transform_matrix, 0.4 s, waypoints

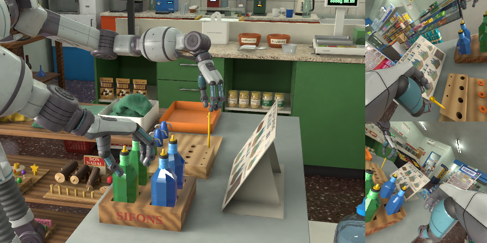R 481 -445 256, 30 10 -95, 89 32 32, 49, tips 22 23 153, 30 93 154, 6 93 154. L 757 184 223, 0 -1 -100, -49 87 -1, 30, tips 21 -33 153, 33 -83 155, 9 -83 155. Camera 538 -1571 743, 6 95 -32, 100 -6 1
right matrix: -0.334 0.893 0.301 0.481 0.943 0.318 0.104 -0.445 -0.003 0.319 -0.948 0.256; gripper: 0.049; thumb: 0.022 0.023 0.153; index: 0.030 0.093 0.154; middle: 0.006 0.093 0.154
left matrix: -0.870 -0.494 0.004 0.757 -0.494 0.870 -0.005 0.184 -0.001 -0.007 -1.000 0.223; gripper: 0.030; thumb: 0.021 -0.033 0.153; index: 0.033 -0.083 0.155; middle: 0.009 -0.083 0.155

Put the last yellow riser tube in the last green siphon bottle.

right matrix: -0.334 0.893 0.301 0.480 0.942 0.318 0.104 -0.446 -0.002 0.319 -0.948 0.256; gripper: 0.050
left matrix: -0.869 -0.495 0.006 0.756 -0.495 0.869 -0.001 0.184 -0.005 -0.004 -1.000 0.183; thumb: 0.022 -0.032 0.153
